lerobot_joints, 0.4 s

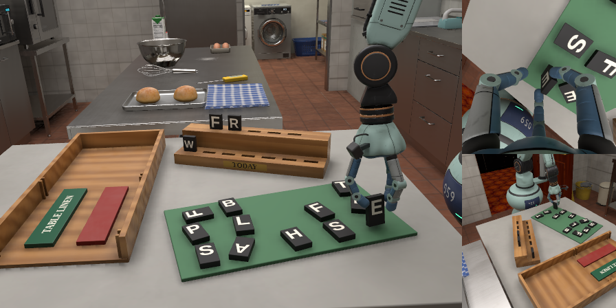R joints -10 19 137 27 23 59, 301 103 75, -7 18 -98, 26 -95 -19, 42, tips 0 -29 147, 25 14 147, -25 14 146. Torso joints 311. Base. Camera 596 841 481, -2 -93 -37, -100 4 -4
{"j1.pos": -9.9, "j2.pos": 18.9, "j3.pos": 137.2, "j4.pos": 26.9, "j5.pos": 23.0, "j6.pos": 59.0, "grip.pos": 29, "thumb_x.pos": 0.0, "thumb_y.pos": -29.0, "thumb_z.pos": 146.5, "index_x.pos": 25.1, "index_y.pos": 13.7, "index_z.pos": 146.5, "middle_x.pos": -25.3, "middle_y.pos": 14.3, "middle_z.pos": 146.5, "t1.pos": 310.7, "forward.pos": 0.0, "left.pos": 0.0, "turn_left.pos": 0.0}

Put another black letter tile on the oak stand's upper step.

{"j1.pos": -17.1, "j2.pos": 15.8, "j3.pos": 137.2, "j4.pos": 4.1, "j5.pos": 22.4, "j6.pos": 87.4, "grip.pos": 28, "thumb_x.pos": 0.0, "thumb_y.pos": -29.3, "thumb_z.pos": 146.5, "index_x.pos": 24.4, "index_y.pos": 13.9, "index_z.pos": 146.4, "middle_x.pos": -24.5, "middle_y.pos": 14.5, "middle_z.pos": 146.3, "t1.pos": 310.7, "forward.pos": 0.0, "left.pos": -0.2, "turn_left.pos": 0.0}
